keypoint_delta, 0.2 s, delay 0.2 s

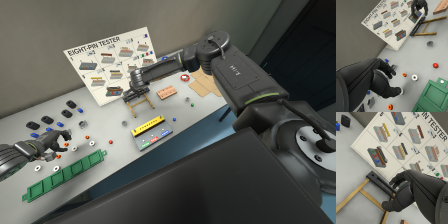R -178 543 448, 0 100 -1, -55 1 83, 44, tips 13 12 104, 20 69 106, 5 68 105, -8 34 55, -18 33 50. L -415 495 143, 0 100 0, 21 0 -98, 30, tips 13 -18 105, 20 -61 106, 6 -60 106, -8 -33 55, -18 -33 50. Base. Camera 1431, 0 86 51, 100 0 0

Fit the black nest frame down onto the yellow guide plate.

R483524542502501498496500505t500498500i500499500m500500500r500500500l500500499 L500500500501499496499499505t500500500i500499500m500500500r500500500l501500500
